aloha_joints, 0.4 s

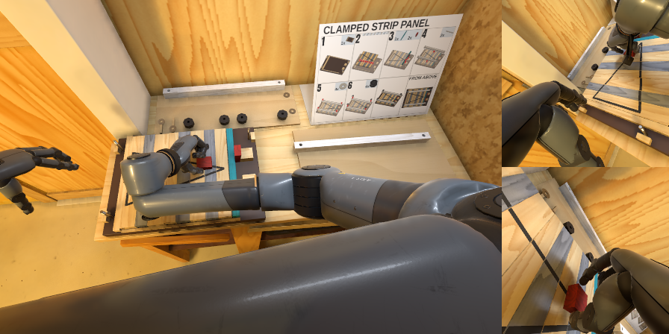R joints 36 -1 -75 76 -9 -111 83, 463 60 72, -2 -43 -90, 96 -27 12, 26, tips 17 17 123, 26 76 125, 6 44 75, -13 40 67. L joints -25 48 22 131 73 -74 -27, 400 378 191, 1 0 -100, -78 62 -1, 96, tips 17 13 122, 29 -106 123, 6 -107 125, -18 -107 121. Torso joints 833. Base. Head -12 63. Camera 112 -13 677, 44 -9 -89, -21 -98 0
[-0.444, 0.833, 0.388, 2.293, 1.276, -1.288, -0.467, 1.00, 0.017, 0.013, 0.122, 0.029, -0.106, 0.123, 0.006, -0.107, 0.125, -0.018, -0.107, 0.121, 0.634, -0.026, -1.311, 1.326, -0.158, -1.933, 1.454, 0.27, 0.017, 0.017, 0.123, 0.026, 0.076, 0.125, 0.006, 0.044, 0.075, -0.013, 0.040, 0.067, 0.833, 0.000, 0.000, 0.000, -0.209, 1.102]

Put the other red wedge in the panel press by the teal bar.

[-0.443, 0.833, 0.386, 2.291, 1.274, -1.287, -0.467, 1.00, 0.017, 0.013, 0.122, 0.029, -0.106, 0.123, 0.006, -0.107, 0.125, -0.018, -0.107, 0.121, 0.642, -0.026, -1.327, 1.308, -0.134, -1.923, 1.475, 0.20, 0.017, 0.022, 0.123, 0.026, 0.070, 0.125, 0.006, 0.044, 0.075, -0.013, 0.040, 0.067, 0.834, 0.000, 0.000, 0.000, -0.211, 1.099]
